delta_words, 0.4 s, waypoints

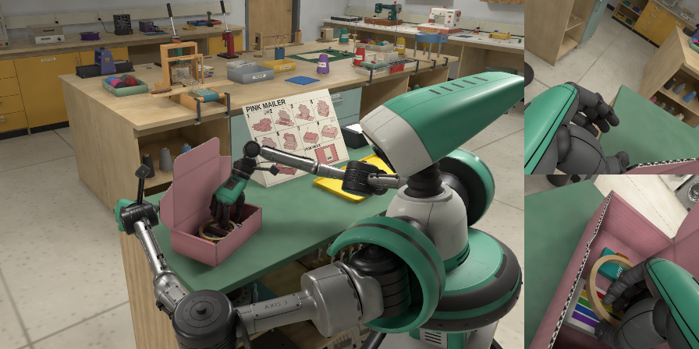R -87 700 1151, -2 100 3, -63 1 -78, 21, tips 15 28 125, 21 64 125, 4 64 125, -13 65 122, -28 68 109. L -292 577 1019, 31 46 83, 95 -9 -30, 32, tips 15 -24 124, 21 -71 125, 4 -71 125, -13 -72 121, -28 -74 109. Base. Camera 734, 0 43 90, 100 0 0

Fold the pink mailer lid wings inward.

R down 14 tipaway 0 close 1t499501499i500501500m500500500r500500499l500500500 L right 30 near 10 tipaway 1 ccw 7 open 18t500513501i500493500m500493500r500493500l500493500 B500500500
